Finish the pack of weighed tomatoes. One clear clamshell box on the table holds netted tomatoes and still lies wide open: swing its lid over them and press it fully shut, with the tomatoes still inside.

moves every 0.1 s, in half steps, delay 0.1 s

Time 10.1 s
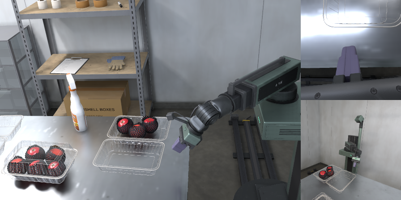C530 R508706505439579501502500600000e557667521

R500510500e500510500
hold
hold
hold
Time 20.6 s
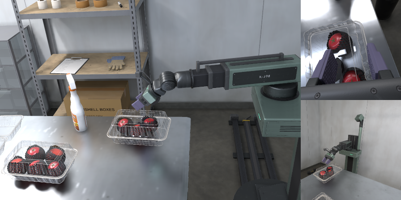C530 R469694577425564519525500597061e530662570

hold
hold
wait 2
R500498500
R500490500e500490500
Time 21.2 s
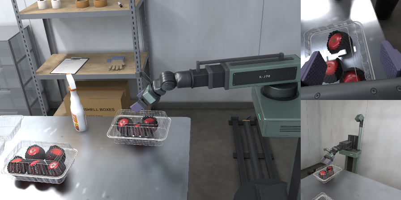C530 R469694577425564519525500597094e530662570

R500476500e500474500
R500460500e500464500
R500448500e502458499
R500444500e504456499
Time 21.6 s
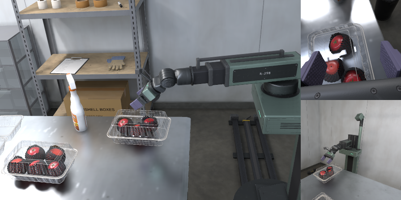C530 R469689577425564519525500597094e530658570

R500446500e502456499
R500448500e502456499
R500450500e500458500
R500454500e497458500
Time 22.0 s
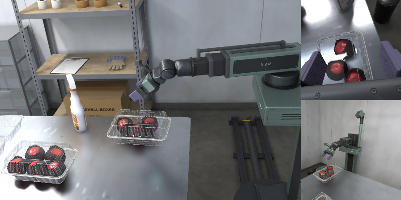C530 R469678577424562519525500597094e531648570

R500466500e496460501
R500482500e496478501
hold
hold
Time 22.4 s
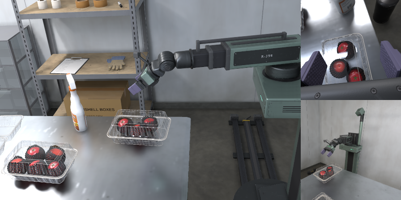C530 R469671577426564519525500597094e530640570

hold
hold
hold
hold
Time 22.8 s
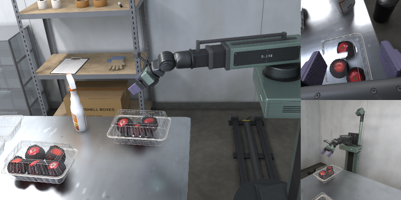C530 R469671577425564519525500597094e530640570

hold
hold
hold
hold
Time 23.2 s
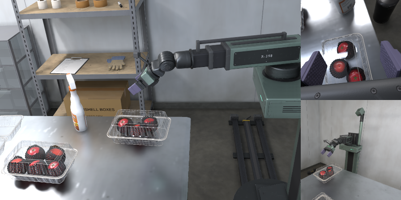C530 R469671577425564519525500597094e530640570

done
